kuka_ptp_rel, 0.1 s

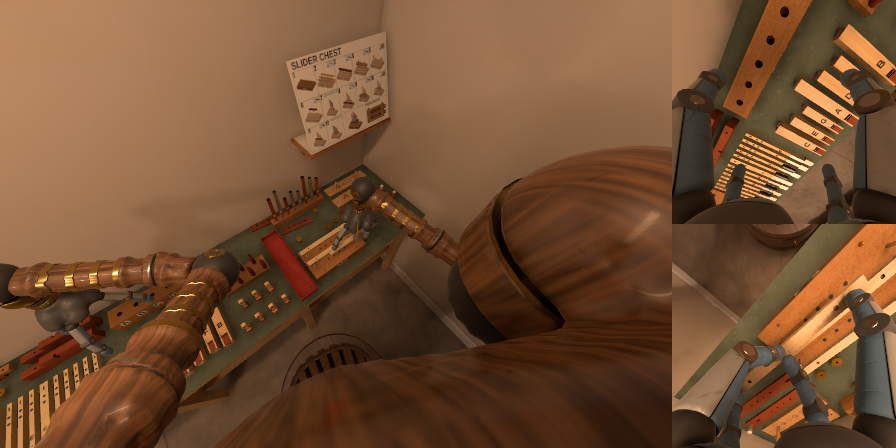R joints 84 38 -101 115 38 -102 17, 524 -325 881, 1 0 -100, 98 22 1, 2, tips 0 -12 178, 116 0 177, 0 10 177, -115 0 177. L joints -22 50 84 107 -53 -105 12, 536 541 980, 0 0 -100, 0 -100 0, 195, tips 0 110 179, 110 0 179, 0 -110 179, -110 0 179. Torso joints 484. Base. Head -25 56. Camera 101 -31 1716, 50 -24 -83, -42 -91 0

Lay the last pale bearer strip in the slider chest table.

R: PTP_REL {A1 -0.39, A2 0.29, A3 -2.56, A4 1.35, A5 -0.30, A6 0.42, A7 3.15}
R: GRIP(0.0)
